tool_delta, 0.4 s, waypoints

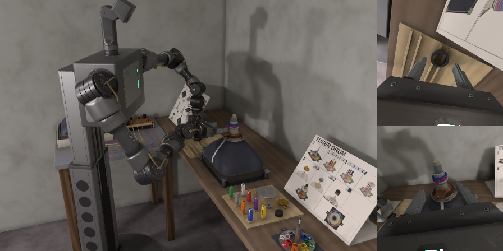R 146 634 1548, 83 14 54, 55 0 -83, 76. L 44 837 1960, 0 100 0, 85 0 52, 65. Base. Camera 1650, -1 37 93, 100 1 0

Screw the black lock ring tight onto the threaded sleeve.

R500500500 L500500531 B500500500
